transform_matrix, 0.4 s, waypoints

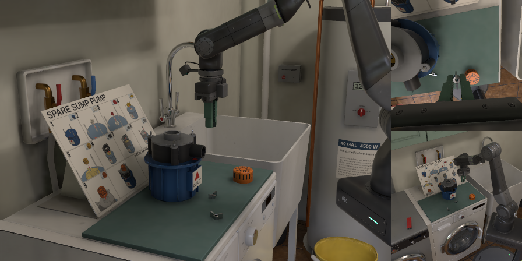R 488 -279 193, -1 0 -100, -67 -74 1, 13. Camera 855 976 530, -24 -93 -27, -97 25 -1
matrix: 0.741 -0.672 -0.005 0.488 -0.672 -0.741 -0.003 -0.279 -0.002 0.006 -1.000 0.193; gripper: 0.013

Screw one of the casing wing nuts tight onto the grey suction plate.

matrix: 0.741 -0.671 -0.004 0.547 -0.671 -0.741 0.000 -0.251 -0.003 0.003 -1.000 0.214; gripper: 0.000
